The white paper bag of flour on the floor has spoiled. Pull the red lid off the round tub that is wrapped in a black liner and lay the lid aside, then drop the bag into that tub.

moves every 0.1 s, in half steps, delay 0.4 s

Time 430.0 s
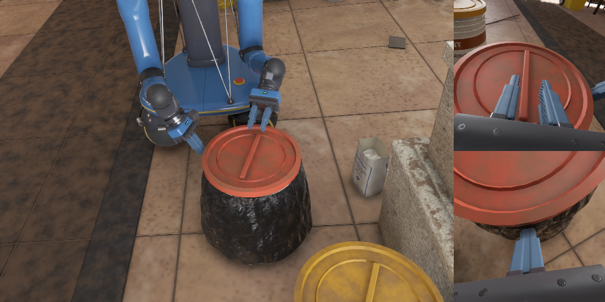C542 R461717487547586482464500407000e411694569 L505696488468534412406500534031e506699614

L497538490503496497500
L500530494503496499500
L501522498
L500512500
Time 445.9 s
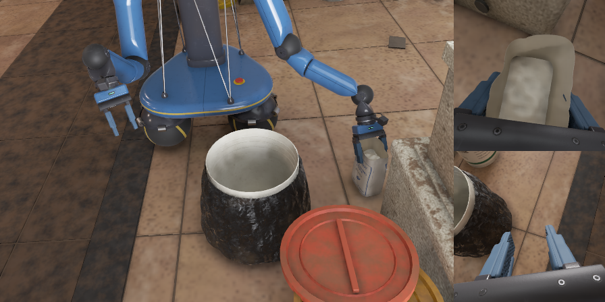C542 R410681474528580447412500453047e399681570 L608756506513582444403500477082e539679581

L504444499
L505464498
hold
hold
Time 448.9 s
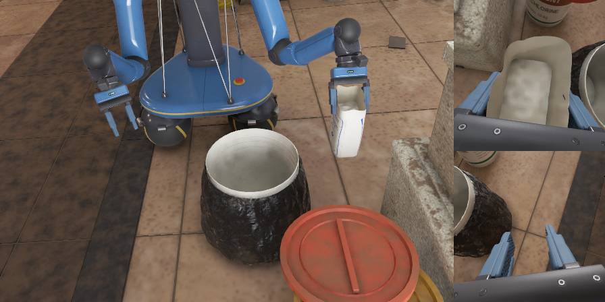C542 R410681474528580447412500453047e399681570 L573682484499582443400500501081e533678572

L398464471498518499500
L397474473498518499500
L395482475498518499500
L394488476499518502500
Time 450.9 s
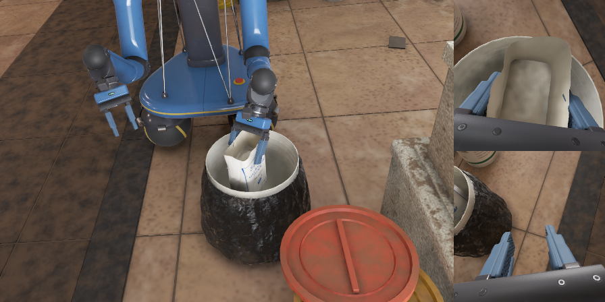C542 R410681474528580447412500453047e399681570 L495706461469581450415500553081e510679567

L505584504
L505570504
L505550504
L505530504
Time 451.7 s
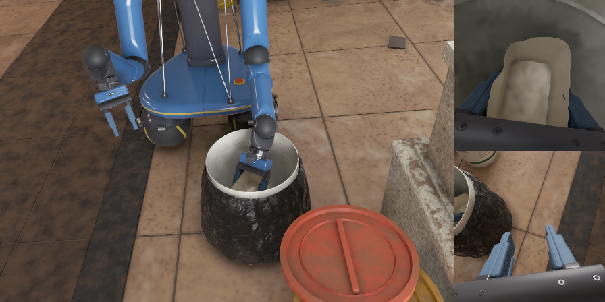C542 R410681474528580447412500453047e399681570 L495745462469581451415500553081e510680569

hold
L500498500500500500513
hold
L502492501
hold
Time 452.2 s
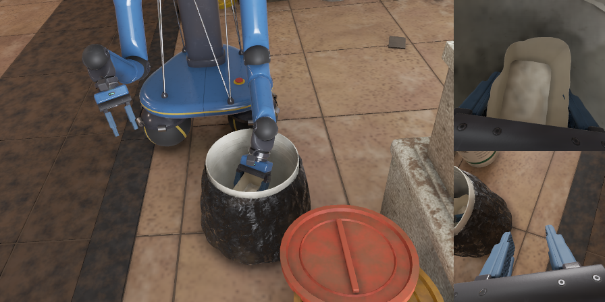C542 R410681474528580447412500453047e399681570 L495748462470582451415500553081e510680568

hold
hold
L499502504
L499482504
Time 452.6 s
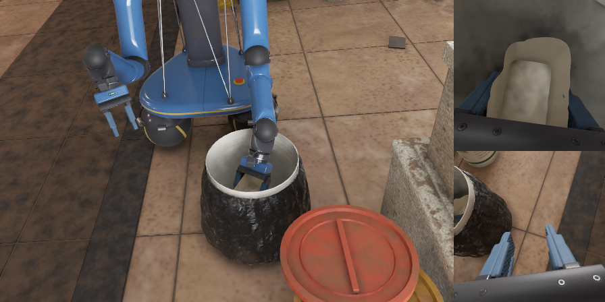C542 R410681474528580447412500453047e399681570 L495748461470581451415500553087e510679568

L499458502
L500434500
L500416500
L500406500
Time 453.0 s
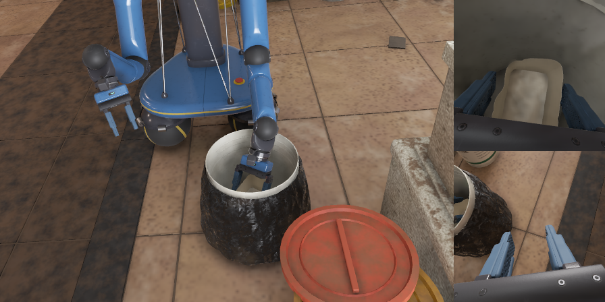C542 R410681474528580447412500453047e399681570 L495747462470582451415500553094e510680568

L500404500
L500404500
L502404501
L506404508
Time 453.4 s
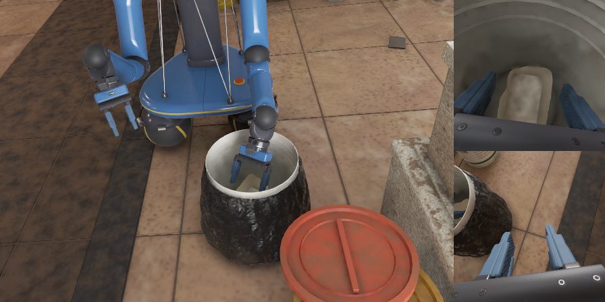C542 R410681474528580447412500453047e399681570 L495733462470582451415500553094e510681570

L513406519
L521416532
L524430540
L523452537
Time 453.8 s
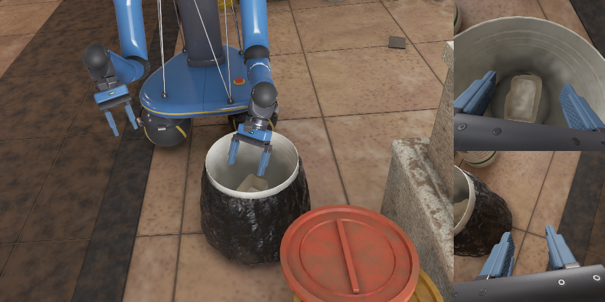C542 R410681474528580447412500453047e399681570 L495715462470582451415500553094e510680569

L518470527
L508486513
L502496505
hold
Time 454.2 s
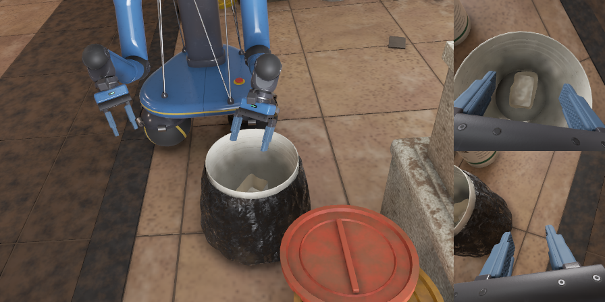C542 R410681474528580447412500453047e399681570 L499696468470582451415500553094e512680570

L500500500
hold
hold
hold
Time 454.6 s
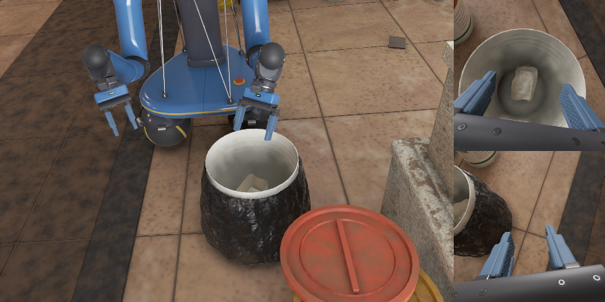C542 R410681474528580447412500453047e399681570 L502690473470582451415500553094e512681571

L499502502
hold
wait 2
L500500500
hold
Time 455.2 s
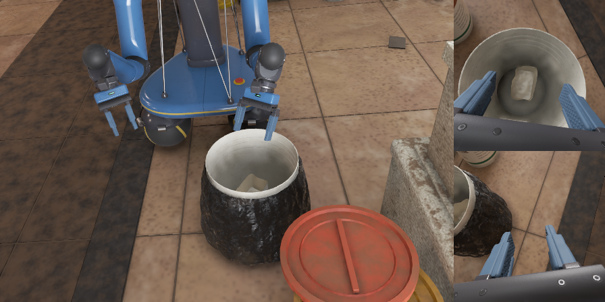C542 R410681474528580447412500453047e399681570 L502690473470582451415500553094e512681571

hold
hold
hold
hold
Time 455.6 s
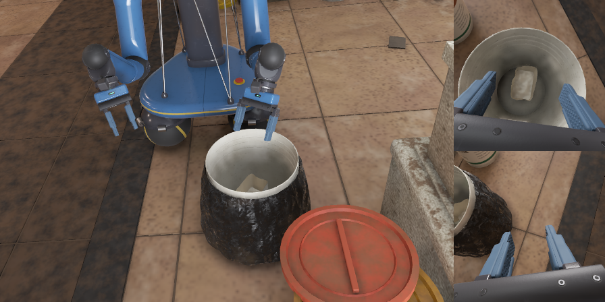C542 R410681474528580447412500453047e399681570 L502690473470582451415500553094e512681571

hold
hold
hold
hold
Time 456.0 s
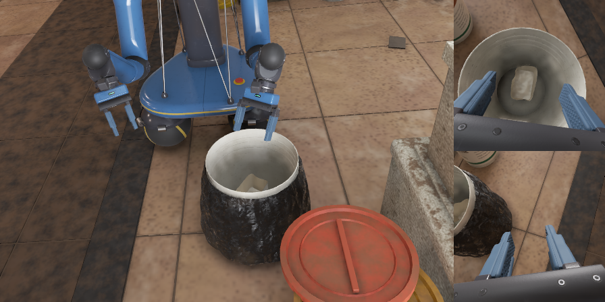C542 R410681474528580447412500453047e399681570 L502690473470582451415500553094e512681571

done
